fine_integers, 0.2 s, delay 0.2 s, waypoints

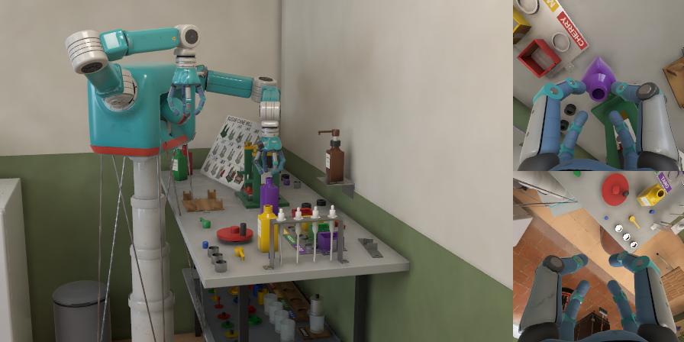R 305 -352 418, -1 0 -100, 48 -88 0, 41, tips 0 -27 124, 27 0 123, 0 27 123, -27 0 123. L 439 80 160, 0 -1 -100, -78 -62 1, 47, tips 0 31 123, 30 0 123, 0 -30 123, -30 0 123. Base. Camera 1046 -2142 646, -28 94 -21, 96 28 0
30522,-35234,41790,30410,7805,-115,4062,0,-2719,12366,2692,0,12306,0,2683,12345,-2695,0,12348,43877,8032,15990,28177,-13614,35,4749,0,3067,12280,3041,0,12283,0,-3022,12269,-3041,0,12311,0,0,0

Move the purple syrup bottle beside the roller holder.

30628,-35223,41770,30448,7867,35,4073,0,-2773,12358,2632,0,12381,0,2730,12339,-2747,0,12343,43770,7983,13021,27865,-14246,20,4755,0,3026,12279,3003,0,12277,0,-3034,12264,-3002,0,12306,-22,0,-1
